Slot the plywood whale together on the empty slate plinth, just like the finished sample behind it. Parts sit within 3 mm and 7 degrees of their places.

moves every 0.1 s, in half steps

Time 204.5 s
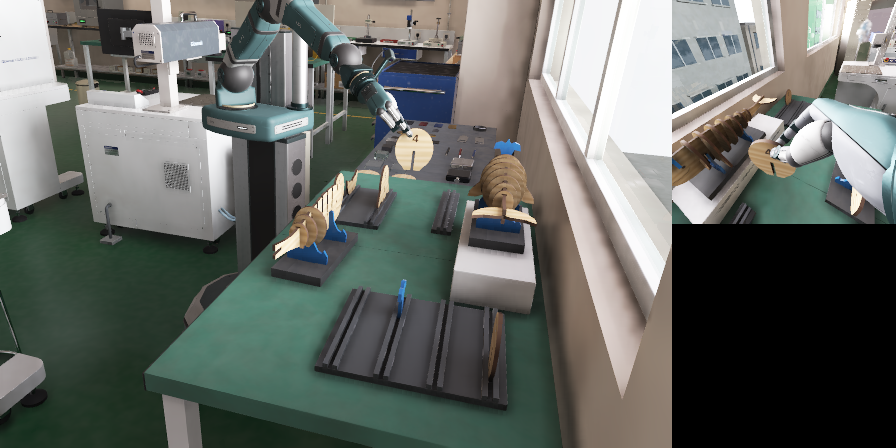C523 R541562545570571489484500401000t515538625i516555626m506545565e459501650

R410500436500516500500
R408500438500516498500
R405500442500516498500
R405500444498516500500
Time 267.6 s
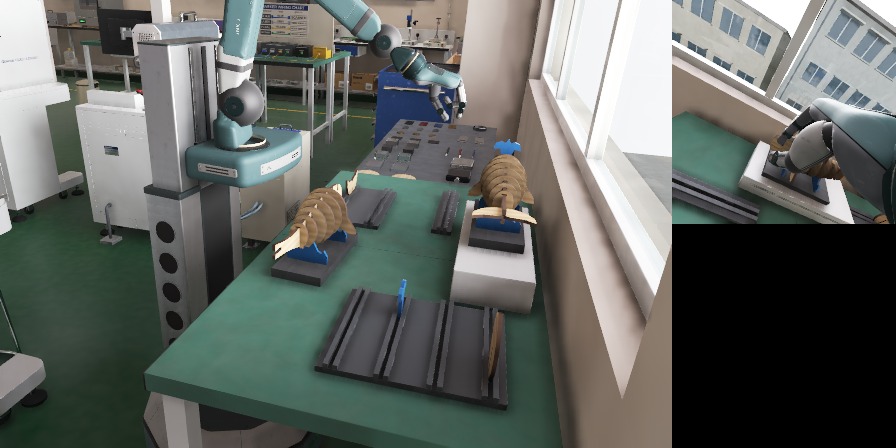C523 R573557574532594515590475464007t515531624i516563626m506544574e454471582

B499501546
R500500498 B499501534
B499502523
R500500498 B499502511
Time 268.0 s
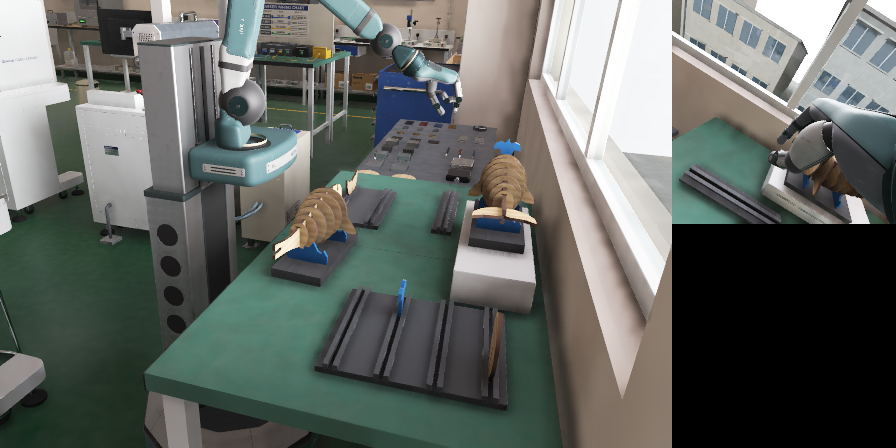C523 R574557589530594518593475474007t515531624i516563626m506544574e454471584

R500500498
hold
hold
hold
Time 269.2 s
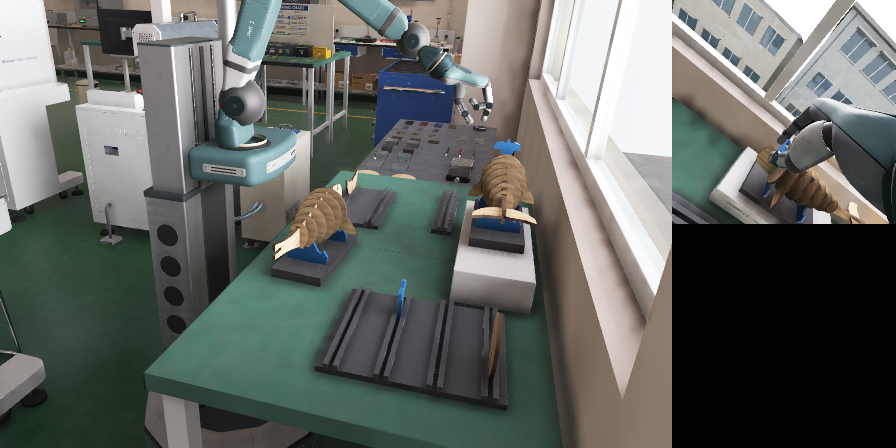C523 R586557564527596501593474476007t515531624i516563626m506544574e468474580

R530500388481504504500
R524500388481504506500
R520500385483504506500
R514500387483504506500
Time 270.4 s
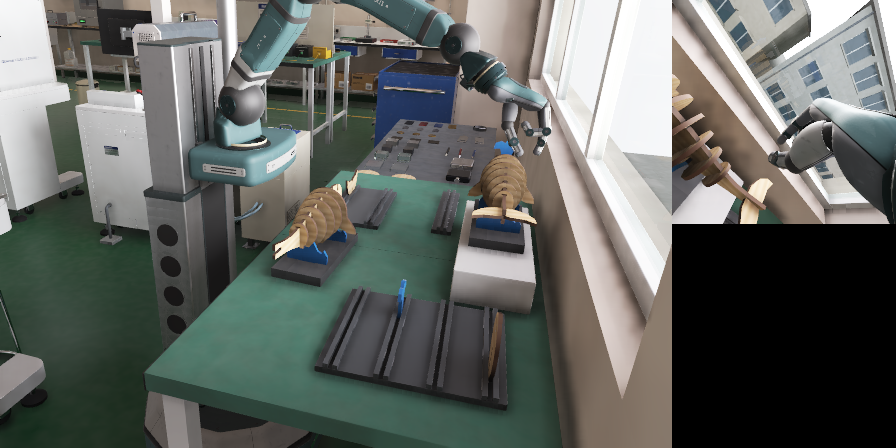C523 R592557493510594467595482477007t515531624i516563626m506544574e487487558

R477500389487504509500
R473500389487504509500
R469500390489504511500
R465502390489504511500
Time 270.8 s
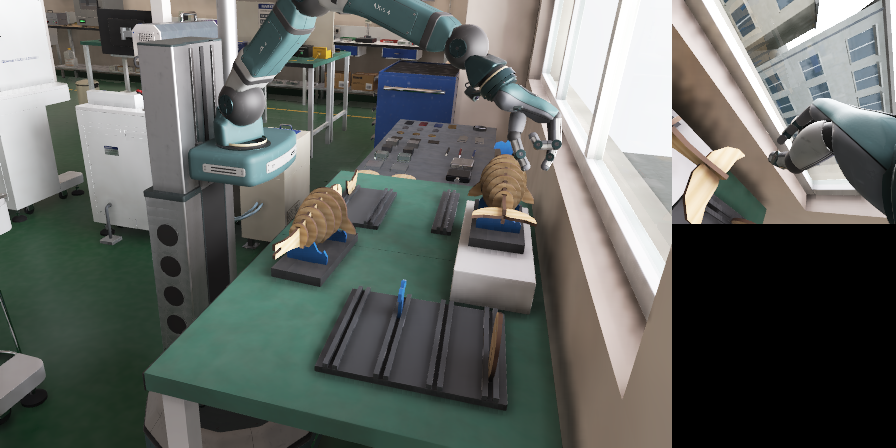C523 R587557470502591459596486475007t515531624i516563626m506544574e490493549

R463502392489502511500
R459500395489502511500
R456500397489502509500
R452500397489504509500
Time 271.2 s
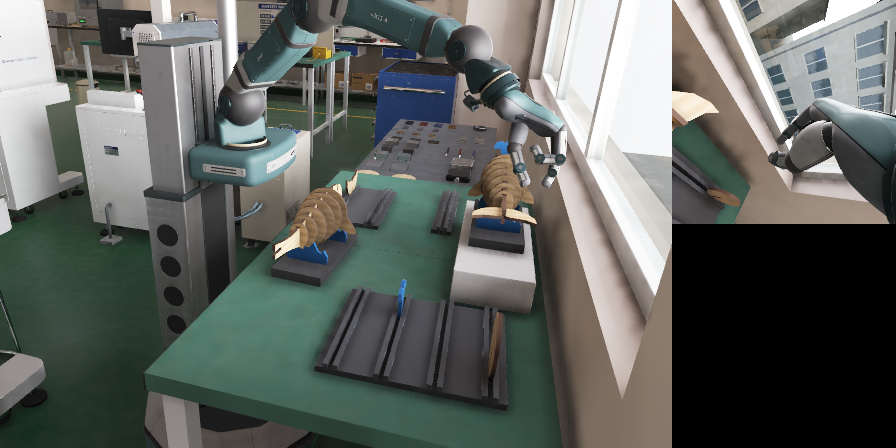C523 R579557448495588453596492474007t515531624i516563626m506544574e491500539

R450502398491504511500
R448508400491502511500
R447528410491502511500
R452552421493502509500
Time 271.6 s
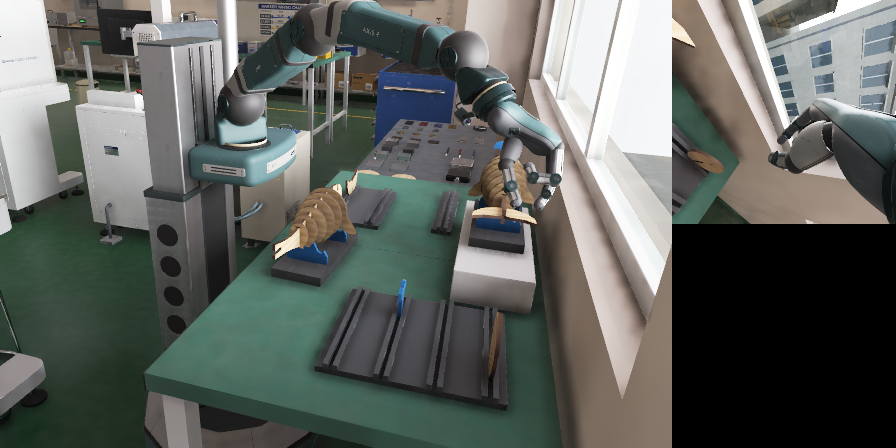C523 R569559428487584448596498473007t515531624i516563626m506544574e491511529

R465580446495502506500
R481600470
R491608489
R496604498
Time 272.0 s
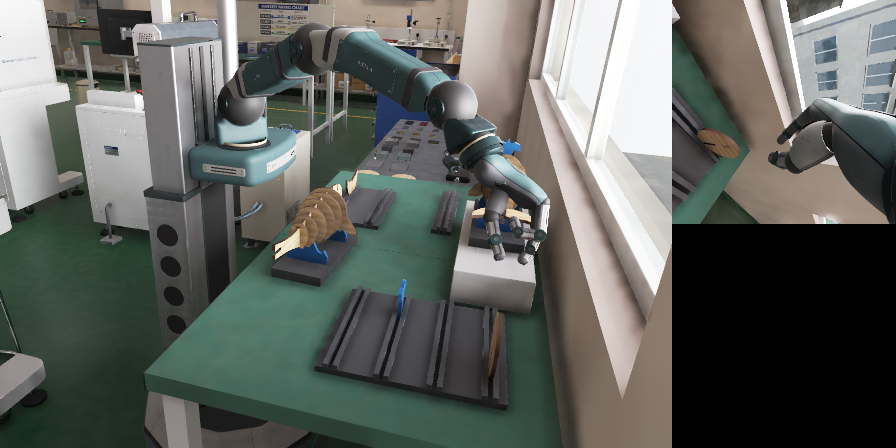C523 R564578420484583446596500472007t515531624i516563626m506544574e491519523

R500586500
R500562502
R500532502
R500514502
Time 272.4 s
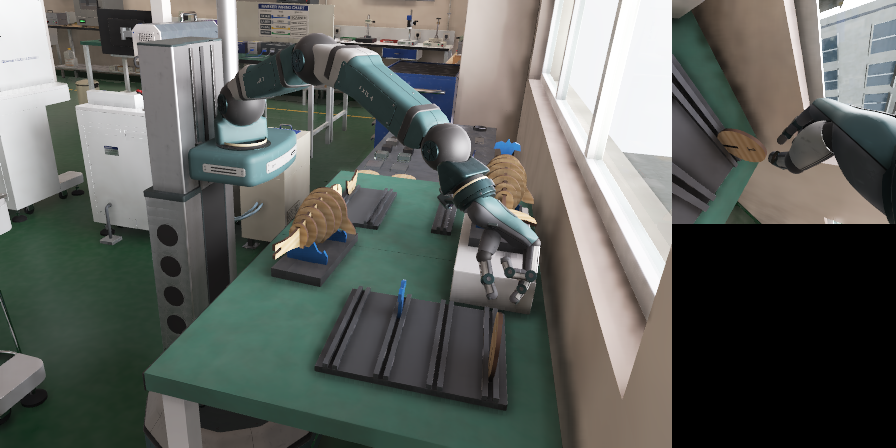C523 R564592421484583446596500472007t515531624i516563626m506544574e492523522

hold
hold
hold
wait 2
R502500498
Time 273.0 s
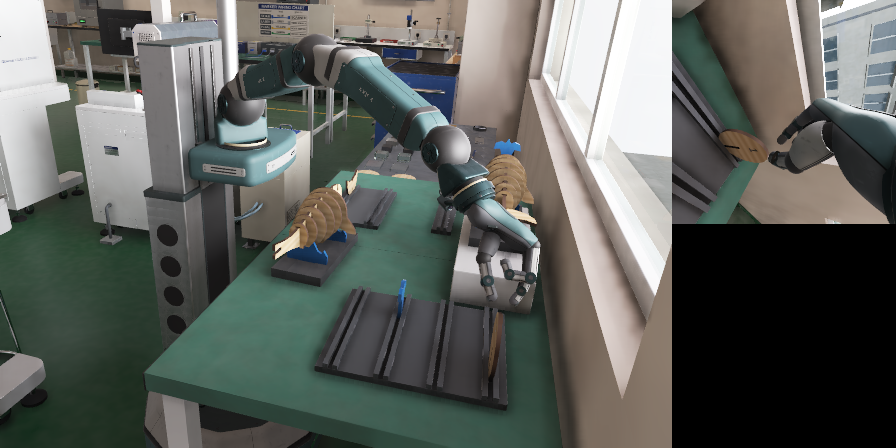C523 R564592421484583446596500472007t515531624i516563626m506544574e492523522

hold
hold
hold
R500514500
R500530500
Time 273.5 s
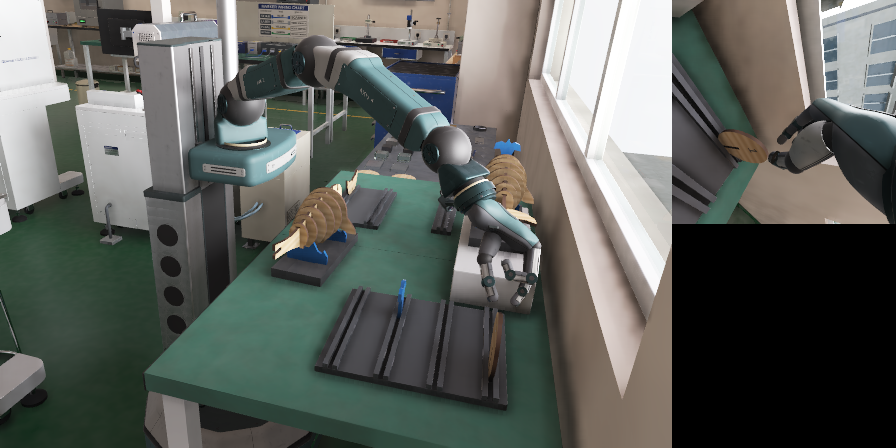C523 R564593420484583446596500472007t515531624i516563626m506544574e492524521

R502540500
R500538500
R500524502
R500512502
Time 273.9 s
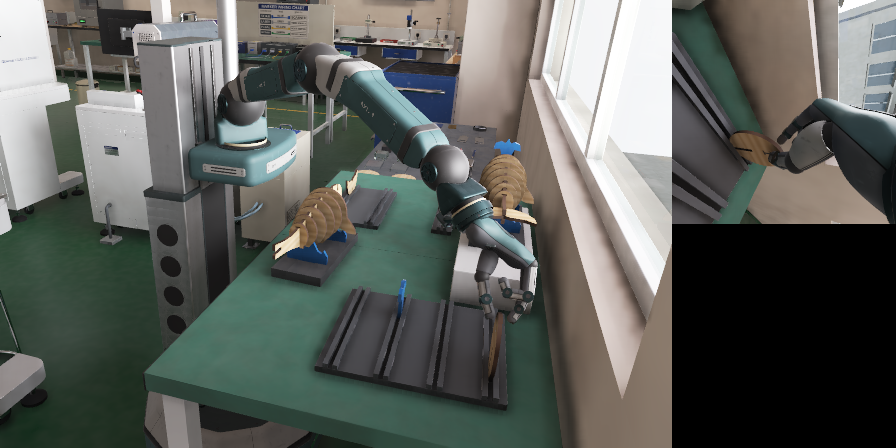C523 R564600420484583446596500472007t515531624i516563626m506544574e493527520

hold
hold
Rt500504500i500494500
hold
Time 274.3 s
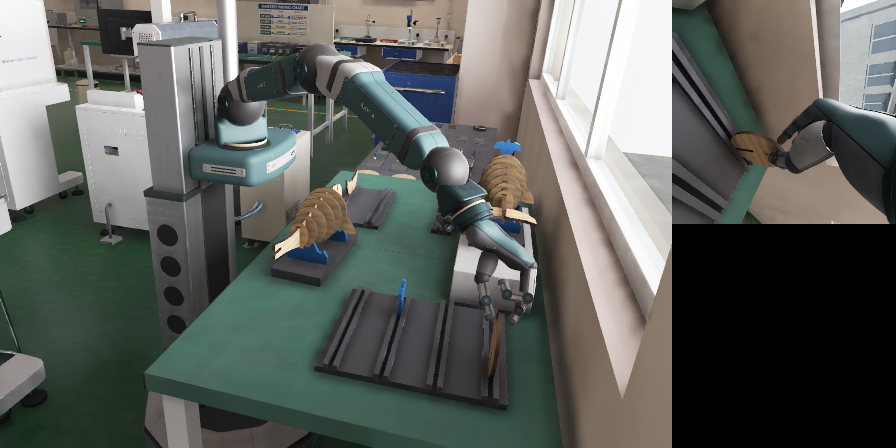C523 R564601421484583446596500472006t515532624i516562626m506544574e493527520

Rt500504500i501494500
Rt500504500i501493500
Rt500504500i501494500
Rt500504500i501494499
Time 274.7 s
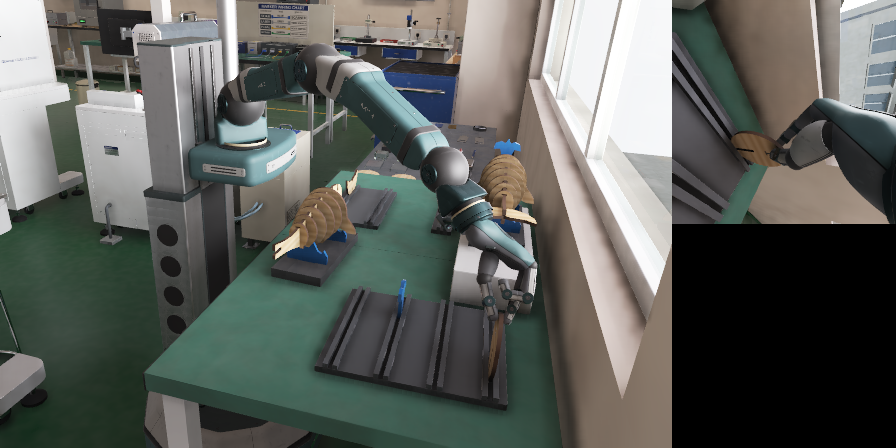C523 R564601421484583446596500472000t515536624i516555626m506544574e493527520

Rt500502499
Rt500506498i501492497m500500498
Rm501500497
Rt501508498i501492498
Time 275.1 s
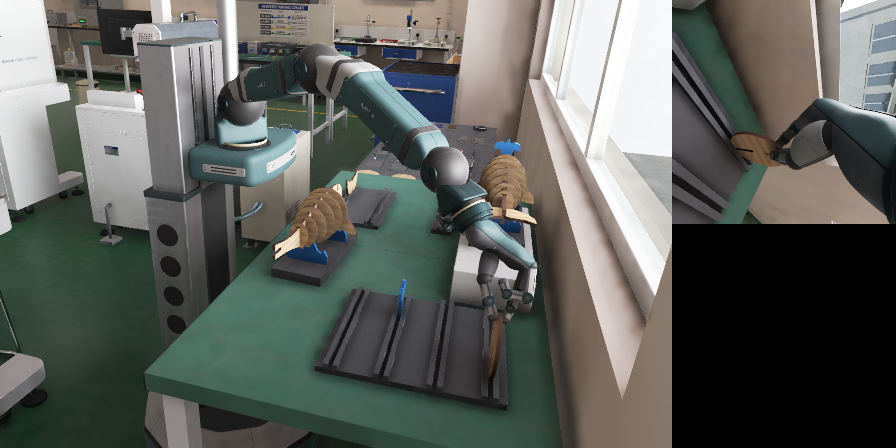C523 R564601421484583446596500472000t515536624i517553626m506544573e493527520

R500496500m500500497
R500486500m500500497
R500470500
R498444500m500500497
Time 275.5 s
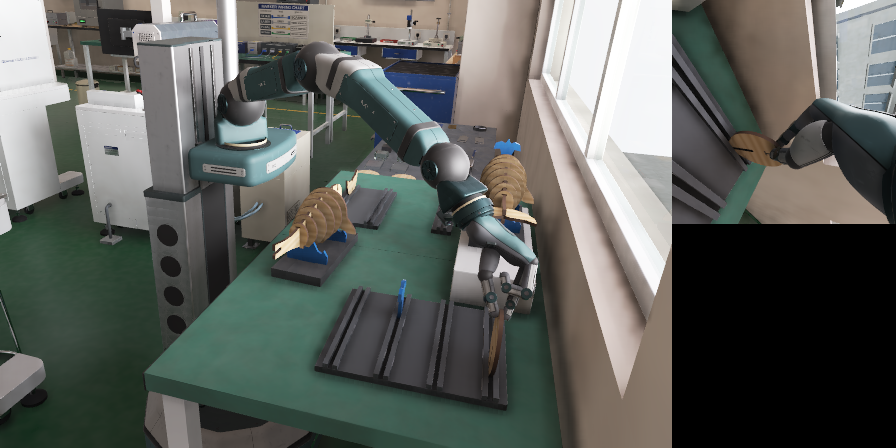C523 R564598421484583446596500472000t515536624i517553626m506544569e493526521

R498422500
R500404500m500500497
R500394500
R498388500
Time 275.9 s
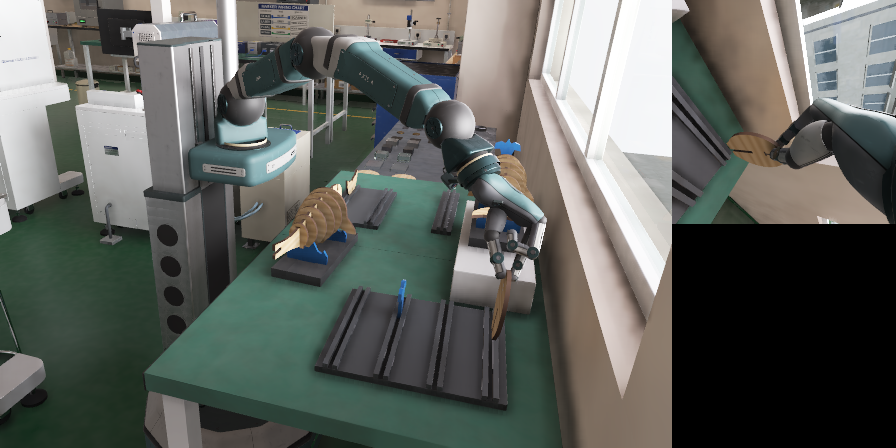C523 R564583421485583446596500472000t515537624i517553626m506544566e491519523

R492392499m500501498
R474400497500504500500
R450412495502506500500
R422438496500510500500
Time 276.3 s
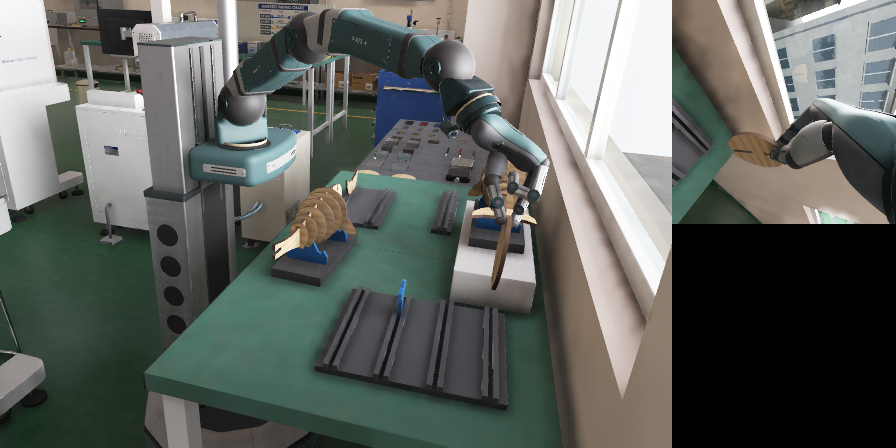C523 R559559420483583447595500470000t515537624i517553626m506545564e488512525

R402466498500512500500
R391488501500514500500
R389496501502514500500
R391500505502514502500
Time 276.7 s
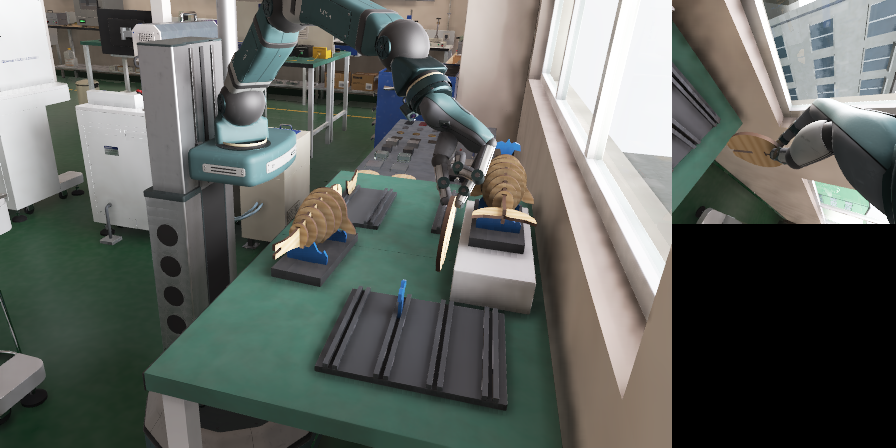C523 R538555420479583448592499461000t515537624i517553626m506545564e477498531

R391500509500514502500
R388500513500514500500
R388498516500514500500
R389498519502514500500
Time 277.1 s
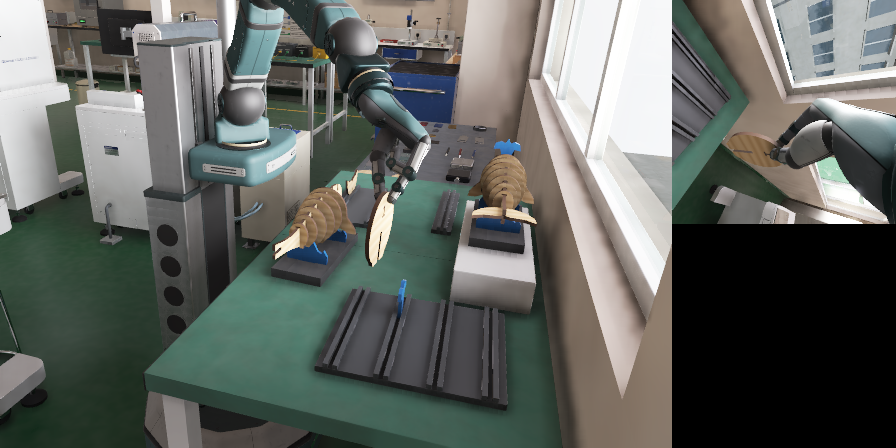C523 R516554423474583450588499453000t515537624i517553626m506545564e467488538

R391500523502514500500
R393500527502516500500
R392500531500516500500
R394498535500514502500
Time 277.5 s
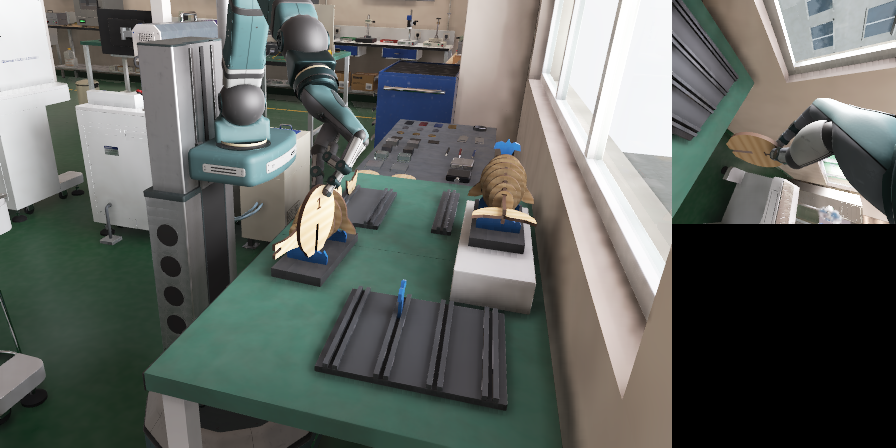C523 R494555429469583453582499443000t515537624i517553626m506545564e458481546

R402500536502514502500
R420500530502512500500
R441500522502510500500
R465500512
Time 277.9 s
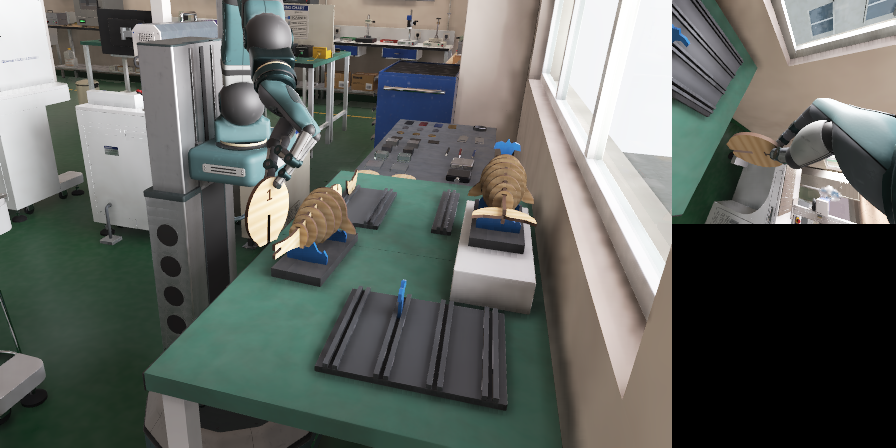C523 R478555436465583456577499437000t515537624i517553626m506545564e452477554

hold
R494500499
hold
R498498500500500500500
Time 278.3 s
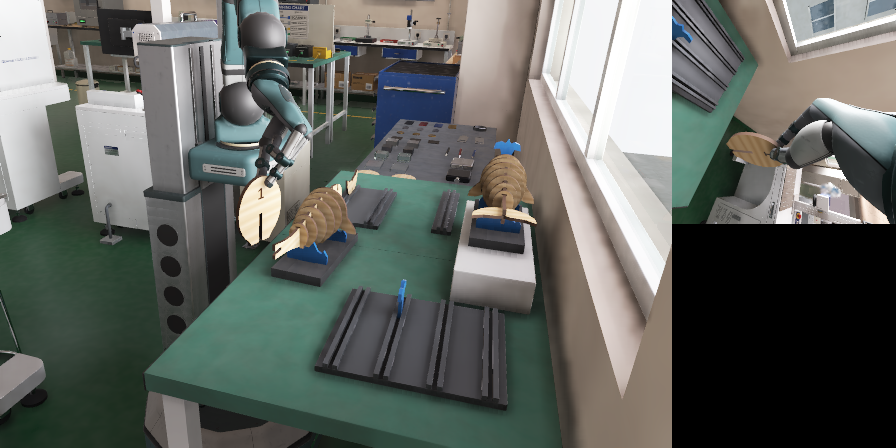C523 R476555436464583457577500436000t515537624i517553626m506545564e452476555

hold
R500500500 B500500501
B500500507
B500500518
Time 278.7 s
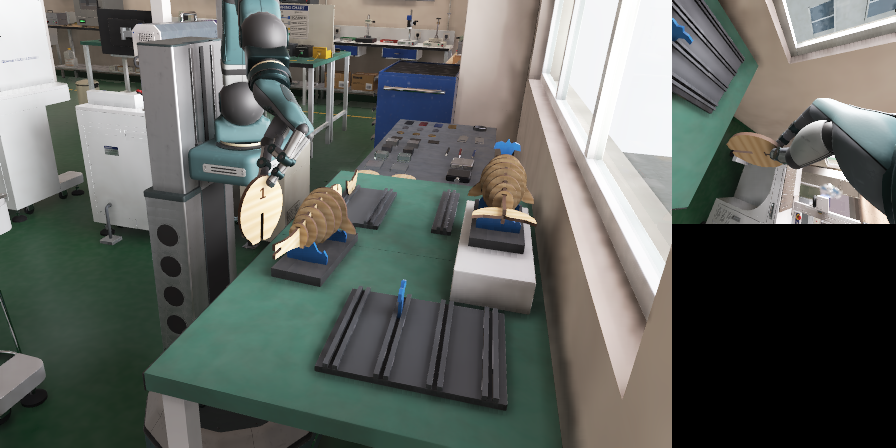C523 R478555437465583457577500437000t515537624i517553626m506545564e452476555

B500500532
R502500502 B500500545
B500500556
R502498500 B500500565
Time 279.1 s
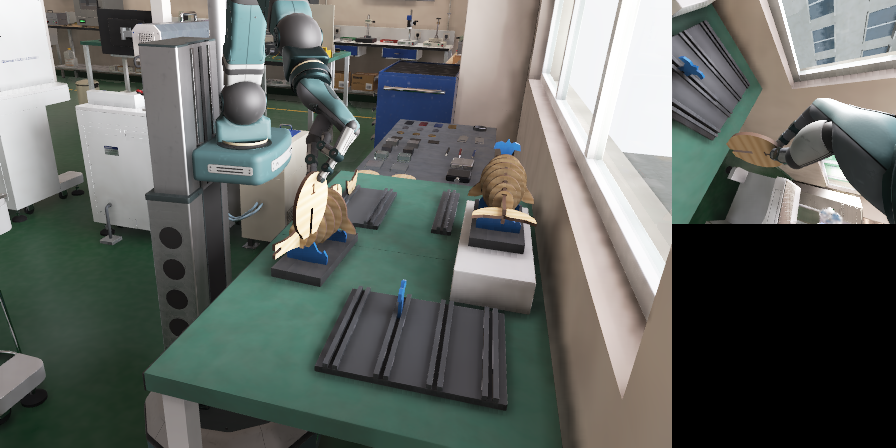C523 R498555445471583452585500448000t515537624i517553626m506545564e456476558

R502498500 B500500572
B500500577
B500500580
B500500580
